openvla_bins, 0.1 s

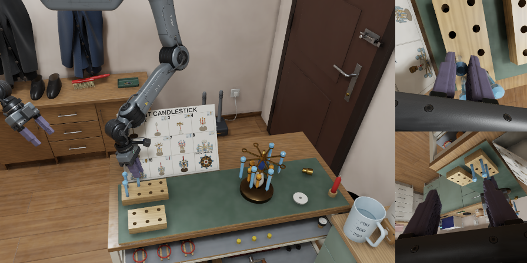R -556 19 1109, 57 75 35, 32 -59 74, 60. L -236 160 1215, 25 80 55, -22 60 -77, 19. Base. Camera 1016, 2 -78 -63

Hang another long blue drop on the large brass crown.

128 128 128 128 128 128 163 128 122 123 128 128 128 27 128 128 128
